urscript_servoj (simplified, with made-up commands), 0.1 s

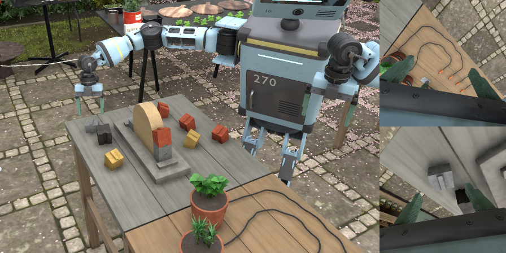R joints 108 80 -112 52 -60 67 112, 413 -715 930, 25 17 -95, -54 84 1, 86. L joints 120 41 -72 96 104 -115 60, 458 224 1219, 0 0 -100, 0 100 0, 110. Torso joints 477. Base. Camera 1465 262 1771, -76 -36 -55, -45 89 3
right: servoj([1.8854, 1.4036, -1.9579, 0.9131, -1.0402, 1.1626, 1.9501])
right: rq_move(56)
left: servoj([2.0965, 0.7121, -1.2514, 1.6783, 1.8194, -2.0102, 1.0526])
left: rq_move(0)
set_torso([0.477])
set_base([0.000, 0.000, 0.0000])

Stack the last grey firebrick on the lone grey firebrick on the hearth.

right: servoj([1.8620, 1.3946, -1.9590, 0.9037, -1.0220, 1.1464, 1.9393])
set_base([0.000, 0.000, 0.0001])
